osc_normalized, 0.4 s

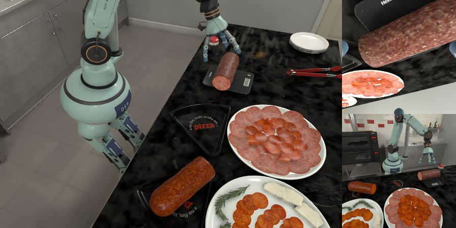R 454 233 165, 43 -11 -90, 76 58 29, 142, tips 0 -82 147, 71 41 147, -71 41 147. Camera 592 -713 733, -26 64 -72, 93 37 -1

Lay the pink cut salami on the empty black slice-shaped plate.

[0.071, 0.054, -0.106, 0.397, 0.081, -0.607, -1.00, 0.000, 0.000, 0.000, 0.000, 0.000, 0.000, 0.000, 0.000, 0.000]
